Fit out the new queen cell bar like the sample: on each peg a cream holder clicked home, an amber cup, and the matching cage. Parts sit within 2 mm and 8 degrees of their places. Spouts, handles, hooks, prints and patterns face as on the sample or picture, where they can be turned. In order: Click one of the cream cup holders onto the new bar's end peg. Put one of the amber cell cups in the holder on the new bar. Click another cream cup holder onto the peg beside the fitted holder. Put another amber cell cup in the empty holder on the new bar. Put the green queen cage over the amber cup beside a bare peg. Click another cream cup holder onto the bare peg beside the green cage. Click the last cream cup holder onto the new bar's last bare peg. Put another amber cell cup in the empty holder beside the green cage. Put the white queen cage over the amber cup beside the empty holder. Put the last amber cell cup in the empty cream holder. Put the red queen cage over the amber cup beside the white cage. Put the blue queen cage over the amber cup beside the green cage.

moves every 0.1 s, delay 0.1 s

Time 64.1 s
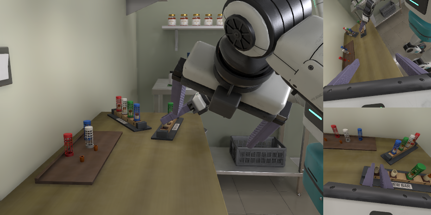C513 R501574509417552518521500598017e610557547 L523538372499562578590536473128e572543286

R501523500499500494500
R502529500499500492500
R502530500498500492500
hold
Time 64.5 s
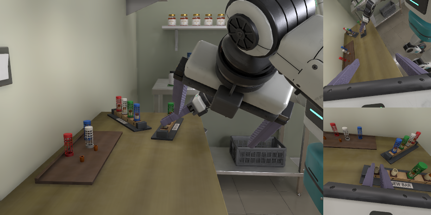C513 R501576509418554518521500598018e610558547 L523537371499562578589536473128e572543286

hold
R501520500499500494500
R501512500499500496500
R500505500499500498500
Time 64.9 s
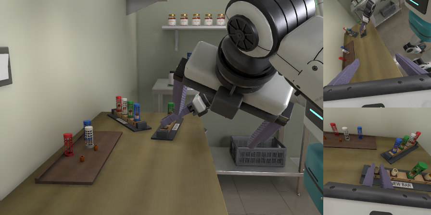C513 R501576509417553518521500598017e610558547 L523538371499562578590536473128e572543286

R500500500500500500500
R500498500
hold
hold
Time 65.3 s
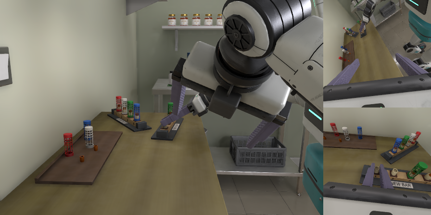C513 R501576509417553518521500598017e610558547 L523538372499562578590536473128e572543286

R500498500500500501513
hold
hold
hold
hold
